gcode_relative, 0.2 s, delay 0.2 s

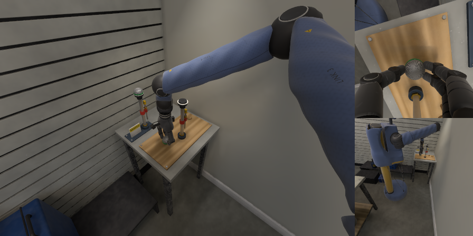R 672 188 830, 2 2 -100, 75 66 2, 40, tips 0 -31 176, 15 31 178, -15 32 178. Base. Head 11 40. Camera 141 15 1463, 75 15 -65, 20 -98 0

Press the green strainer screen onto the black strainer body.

G91 G1 X0.7 Y-0.9 Z45.7 A0.0 B0.0 C0.0 S25.4
